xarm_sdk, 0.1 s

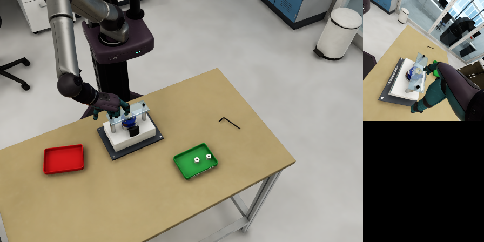R 518 -162 182, 0 0 -100, 13 99 0, 96, tips 15 -11 123, 23 105 124, 6 102 125, -10 40 66, -21 39 60. Base. Camera 1347 -325 1255, -52 29 -80, 43 90 5
arm.set_servo_cartesian([517.5, -161.6, 182.2, 179.9, -0.1, 172.4])
arm.set_gripper_position(850)
arm.move_thumb(15.4, -10.9, 123.0)
arm.move_index(22.8, 105.3, 124.4)
arm.move_middle(6.1, 101.9, 125.2)
arm.move_ring(-9.6, 40.2, 65.9)
arm.move_little(-21.0, 38.8, 59.8)
base.move(0.0, 0.0, 0.0)

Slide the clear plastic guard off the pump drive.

arm.move_thumb(15.2, -11.4, 122.9)
arm.move_index(23.6, 106.3, 124.1)
arm.move_middle(5.9, 106.5, 125.2)
arm.move_ring(-9.7, 40.4, 65.8)
arm.move_little(-21.3, 39.2, 59.4)
base.move(-0.1, -0.1, 0.0)
